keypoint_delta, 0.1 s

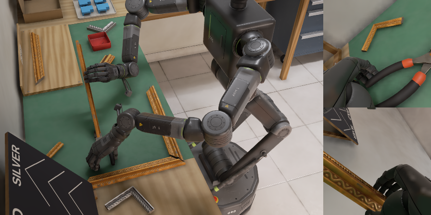R -301 940 1161, -94 -3 -33, 27 -66 -70, 40, tips 15 18 124, 20 73 125, 3 72 125, -13 72 121, -28 69 109. L -217 1095 878, 0 100 0, 95 0 32, 69, tips 16 -6 125, 21 -91 125, 4 -91 125, -13 -89 121, -27 -86 110. Base. Camera 1109, 0 69 73, 100 0 0

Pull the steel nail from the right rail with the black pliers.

R502495494504490491496511510t501539486i500478493m501488496r501495499l500499500 L500500500486501496514501505t504445483i499534495m501517498r500509500l500500500 B500500500
